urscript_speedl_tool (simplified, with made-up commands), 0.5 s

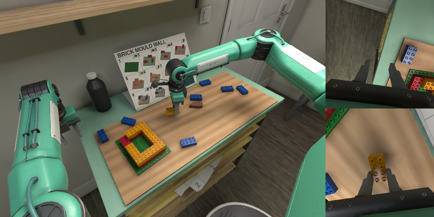R 41 542 551, 0 100 -1, -12 1 99, 30. L -360 490 360, 0 100 0, 79 0 62, 44. Camera 600, -3 70 72, 100 4 0

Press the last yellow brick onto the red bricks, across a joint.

right: speedl(in_tool([0.157, -0.108, -0.068, 0.00, 0.00, 0.66]), a=5)
right: rq_move(208)
left: speedl(in_tool([0.000, -0.001, 0.000, 0.00, 0.00, 0.00]), a=5)
left: rq_move(152)
